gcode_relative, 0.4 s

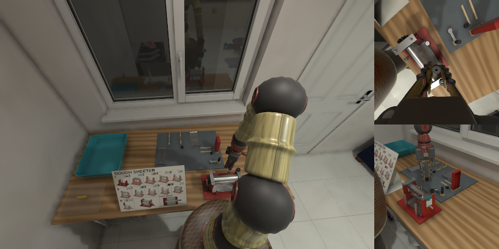R 327 -291 211, 1 0 -100, 60 -80 1, 22. Base. Camera 46 151 1090, 60 -31 -74, -46 -89 0

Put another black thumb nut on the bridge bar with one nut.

G91 G1 X-56.4 Y-16.8 Z9.6 A0.1 B0.2 C34.0 S0.3
